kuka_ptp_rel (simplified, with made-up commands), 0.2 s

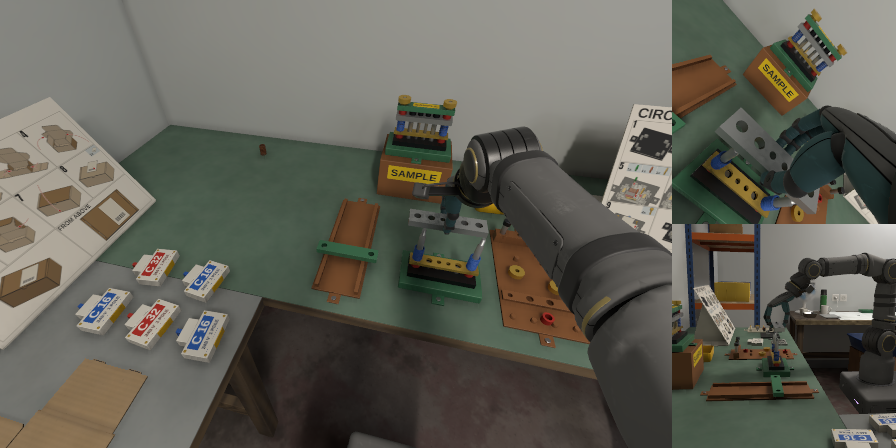R joints -17 -9 -4 105 -12 48 19, 465 83 965, 0 0 -100, 100 -1 0, 27, tips 12 19 104, 18 57 105, 4 58 105. Torso joints 368. Base. Camera 20 178 1345, 71 17 -69, 23 -97 0

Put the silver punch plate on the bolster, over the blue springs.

PTP_REL {A1 0.39, A2 0.16, A3 -0.52, A4 1.92, A5 0.31, A6 -2.20, A7 -0.71}
GRIP(12.1)
